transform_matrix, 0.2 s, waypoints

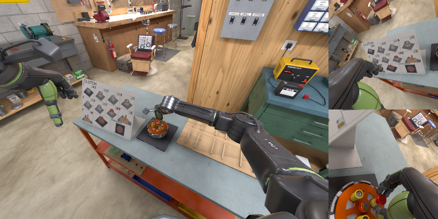R 608 -105 114, 1 0 -100, 100 10 1, 22, tips 16 29 124, 25 64 125, 6 68 126, -10 42 56, -22 42 51. L 424 194 426, 0 -1 -100, -100 0 0, 96, tips 15 12 123, 21 -106 124, 4 -106 125, -13 -107 122, -28 -104 102. Base. Camera 105 -18 657, 72 -17 -67, -22 -97 0
right matrix: -0.098 0.995 0.005 0.608 0.995 0.098 -0.003 -0.105 -0.004 0.005 -1.000 0.114; gripper: 0.022; thumb: 0.016 0.029 0.124; index: 0.025 0.064 0.125; middle: 0.006 0.068 0.126; ring: -0.010 0.042 0.056; little: -0.022 0.042 0.051
left matrix: 0.000 -1.000 -0.004 0.424 -1.000 0.000 -0.005 0.194 0.005 0.004 -1.000 0.426; gripper: 0.096; thumb: 0.015 0.012 0.123; index: 0.021 -0.106 0.124; middle: 0.004 -0.106 0.125; ring: -0.013 -0.107 0.122; little: -0.028 -0.104 0.102
base: 0.000 0.000 0.000

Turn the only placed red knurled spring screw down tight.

right matrix: -0.462 0.887 0.006 0.609 0.887 0.462 0.007 -0.106 0.004 0.008 -1.000 0.115; index: 0.025 0.064 0.126; little: -0.021 0.041 0.051
left matrix: 0.000 -1.000 -0.004 0.424 -1.000 0.000 -0.005 0.193 0.005 0.004 -1.000 0.427
